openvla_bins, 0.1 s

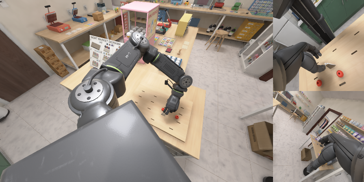R 549 201 47, 33 38 87, 77 -63 -1, 81, tips 13 -10 103, 18 89 104, 3 90 105, -11 90 102, -24 88 86. L 190 114 574, 0 59 80, 46 -71 53, 31, tips 13 -17 104, 20 -61 106, 6 -61 106, -8 -34 55, -18 -33 50. Base. Head 57 54. Camera 1471, 0 -59 -80

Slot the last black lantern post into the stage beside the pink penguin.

128 128 128 128 128 128 255 128 128 128 128 128 128 128 128 128 128 128 128 128 128 128 128 128 129 128 129 128 99 128 128 128 128 128 128 128 128 128 128 128 128 128 128 128 128 128 128 128 128
